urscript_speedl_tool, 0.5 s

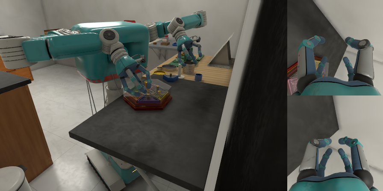R -4 240 528, 56 65 -51, -20 -50 -84, 28, tips 0 -21 124, 21 0 123, 0 20 123, -21 0 123. L 235 219 827, 31 66 -69, 76 -61 -24, 69, tips 0 41 123, 41 0 123, 0 -41 123, -42 0 123. Base. Camera 431, 0 45 89, 100 0 0

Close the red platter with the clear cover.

halt
